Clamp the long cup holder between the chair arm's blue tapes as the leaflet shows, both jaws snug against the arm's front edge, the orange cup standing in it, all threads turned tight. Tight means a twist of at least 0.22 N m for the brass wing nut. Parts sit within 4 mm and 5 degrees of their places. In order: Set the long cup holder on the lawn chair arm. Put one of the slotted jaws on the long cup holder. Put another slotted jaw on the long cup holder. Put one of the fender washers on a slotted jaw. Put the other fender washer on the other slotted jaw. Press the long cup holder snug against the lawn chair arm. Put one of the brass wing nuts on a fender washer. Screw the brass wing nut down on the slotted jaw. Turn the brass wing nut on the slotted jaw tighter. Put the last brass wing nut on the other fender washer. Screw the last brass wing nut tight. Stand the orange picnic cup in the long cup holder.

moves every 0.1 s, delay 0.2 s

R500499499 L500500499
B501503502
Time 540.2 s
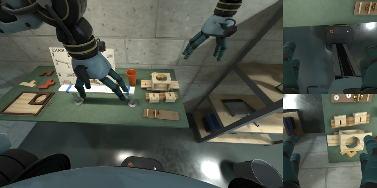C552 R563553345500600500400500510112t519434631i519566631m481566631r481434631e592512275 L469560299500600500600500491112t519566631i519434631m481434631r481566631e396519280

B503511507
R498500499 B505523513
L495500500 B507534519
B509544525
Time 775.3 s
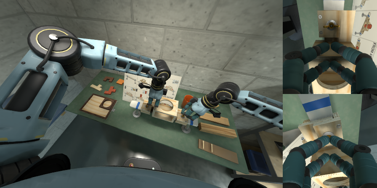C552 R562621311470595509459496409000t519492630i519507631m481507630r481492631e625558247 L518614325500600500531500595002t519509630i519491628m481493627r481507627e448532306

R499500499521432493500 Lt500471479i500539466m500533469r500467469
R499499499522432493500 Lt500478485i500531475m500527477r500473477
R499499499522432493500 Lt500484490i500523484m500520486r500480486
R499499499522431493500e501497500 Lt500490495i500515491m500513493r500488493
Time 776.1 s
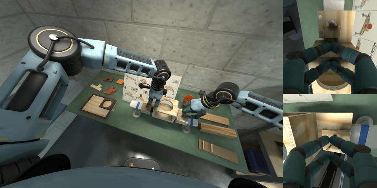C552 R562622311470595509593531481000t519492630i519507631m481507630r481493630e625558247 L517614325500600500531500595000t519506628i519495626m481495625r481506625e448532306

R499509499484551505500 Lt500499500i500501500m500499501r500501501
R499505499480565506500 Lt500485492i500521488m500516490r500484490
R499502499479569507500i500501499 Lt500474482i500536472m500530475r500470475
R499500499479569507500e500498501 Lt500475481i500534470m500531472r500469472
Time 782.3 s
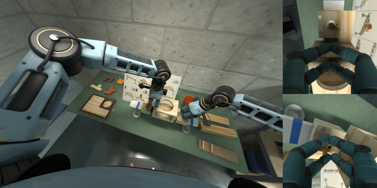C552 R562626311471595510404470500000t519492630i519507630m481509631r481493631e625560247 L518614325500600500531500595000t519505628i519496626m481495625r481505625e448532306

R499485499520436493500r500504497
R498488499521432493500i500499499r500507497 Lt500501501i500498501m500497502r500503502
R498493500521431493500r500507498 Lt500486493i500519489m500515491r500485491
R498498500521431493500e500498502 Lt500474483i500535473m500528476r500471476
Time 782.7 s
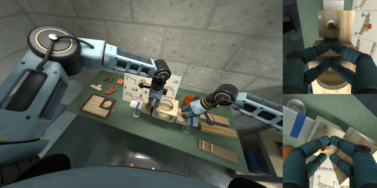C552 R562623311470595510409475466000t519492630i519507631m481507630r481487632e625559246 L517614325500600500531500595002t519509629i519491628m481493627r481507627e448532306

R499499500522431493500 Lt500473480i500536468m500532470r500468470
R499499499522432493500 Lt500481487i500527479m500524480r500476480
R499499498522432493500 Lt500487492i500519487m500517489r500483489
R499499498522431492500 Lt500493496i500511493m500509495r500491495
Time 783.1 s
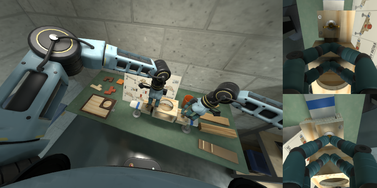C552 R562621311470595509467499406000t519492630i519507630m481507630r481492630e625558246 L517614325500600500531500595000t519505627i519496626m481496625r481505625e448532306

R499500499522431492500 Lt500499500i500502499m500501501r500498501
R499500499521431493500 Lt500505503i500493503m500493505r500506505
R499500499521432493500e500499501 Li500494503m500494504r500506504
R499503499521432493500
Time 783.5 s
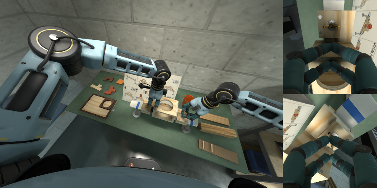C552 R562621311471595510549524416000t519492630i519507630m481507630r481493630e625559246 L517614325500600500531500595000t519506628i519495626m481495625r481506625e448532306

R499508500521433493500 Lt500492496i500510495m500507496r500494496
R499512500511465497500 Lt500478487i500529481m500522484r500478484
R499513500497511501500 Lt500470478i500539466m500533469r500467469
R499509499485548505500 Lt500477484i500531475m500528476r500472476
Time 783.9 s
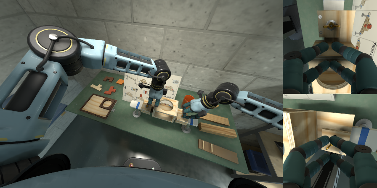C552 R562623311471595509595530489000t519492630i519507630m481507630r481493630e625559247 L518614325500600500531500595002t519509630i519491628m481493627r481507627e448532306

R499505498480564506500e499499503 Lt500483489i500524483m500520485r500479485
R499501498479568507500 Lt500489494i500516490m500513492r500487492
R499500499479569506500 Lt500495498i500507496m500505498r500494498
R499500499479569507500i500499501r500502499 Lt500502501i500498501m500497503r500503503
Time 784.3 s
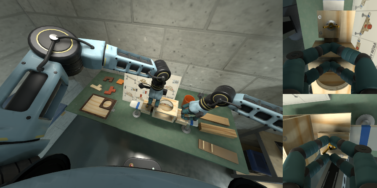C552 R562626311470595509584530455000t519492630i519506630m481507630r481493630e625560247 L517614325500600500531500595000t519505628i519496626m481496625r481505625e448532306

R499500500479569507500r500503499 Lt500504502i500494503m500494504r500506504
R499500500479569507500i500499500 Lt500504502
R499500500478569507500 Lt500501501i500498501m500497502r500503502
R499500500478569507500i500498498 Lt500486493i500519489m500515491r500485491
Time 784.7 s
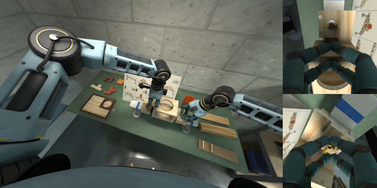C552 R562627311470595510517515403000t519492630i519507631m481508630r481494630e625560247 L518614325500600500531500595000t519508629i519493627m481493626r481507626e448532306

R499500500478569507500i500498498r500501500e500498502 Lt500474483i500534474m500529477r500471477
R499501499478569507500i500499499r500499501 Lt500474480i500535469m500532471r500468471
R499501499478568507500r500496501 Lt500481487i500527480m500524481r500476481
R499501499478568507500r500493502 Lt500487492i500519487m500517488r500483488
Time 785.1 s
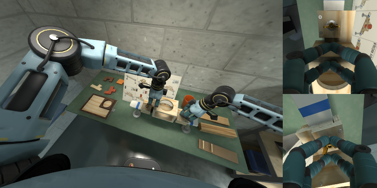C552 R562626311470595510437488423000t519492630i519506630m481509631r481496629e625560247 L518614325500600500531500595000t519505628i519496626m481495625r481505625e448532306

R500500498479567507500r500491502 Lt500493496i500511494m500510495r500491495
R500497498489535503500r500491503 Lt500499500i500502500m500501501r500499501
R499493498503489499500 Lt500504502i500493503m500493504r500506504
R499488499515452495500r500497502 Lt500504502m500494504r500506504
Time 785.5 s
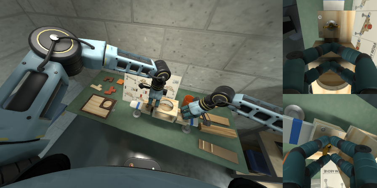C552 R562627311471595509404470501000t519492630i519507630m481508630r481493630e625560247 L518614325500600500531500595000t519506628i519496625m481495625r481505625e448532306

R499485499520436494500r500503500
R499488499521432493500r500506499 Lt500492497i500510495m500507497r500493497
R498493500521431493500r500506498e501496501 Lt500479488i500528482m500522484r500477484
R498498500522431493500 Lt500470479i500539467m500533469r500467469
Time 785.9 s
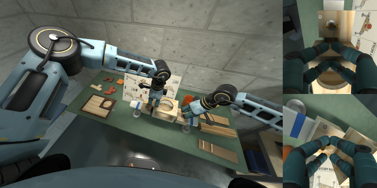C552 R562623311470595509409475466000t519492630i519507630m481507630r481488632e625560246 L518614325500600500531500595003t519510630i519490628m481493627r481508627e448532306

R499499500522431493500 Lt500477484i500531475m500528476r500472476
R499499499522432493500 Lt499483490i500524484m500521485r500479485
R499499498522432493500 Lt499489494i500515491m500513492r500487492
R498499499522431493500 Lt500495498i500507497m500505498r500494498
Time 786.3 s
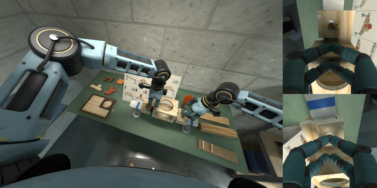C552 R562622311470595509467499406000t519492630i519507630m481507630r481492631e625559246 L517614325500600500531500595000t519505628i519496625m481496625r481505625e448532306

R499500499522431492500 Lt500502501i500498501m500497503r500503503
R499500499521431492500 Lt500504502i500494503m500494504r500506504
R499500499521432493500e500497502
R499503499521432493500 Lt500501500i500498501m500497502r500503502
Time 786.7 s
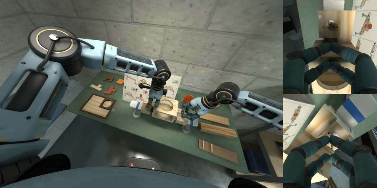C552 R562622311470595509549524416000t519492630i519507630m481507630r481493631e625559246 L517614325500600500531500595000t519507629i519495626m481494626r481506626e448532306

R499508500521432493500 Lt500486493i500519489m500515491r500485491
R499509500517448495500 Lt500474483i500534473m500528476r500472476
R499506500509471497500 Lt500474481i500535469m500532471r500468471
Lt500481487i500527479m500524481r500476481
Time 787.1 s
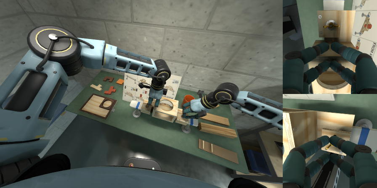C552 R562623311471595509595530489000t519492630i519507630m481507630r481493631e625558247 L517614325500600500531500595000t519507629i519493627m481494627r481507627e448532306

Lt500487492i500519487m500517489r500483489
Lt500493496i500511493m500509495r500491495
Lt500499500i500502499m500501501r500499501
R499499499 Lt500505502i500493503m500493504r500506504
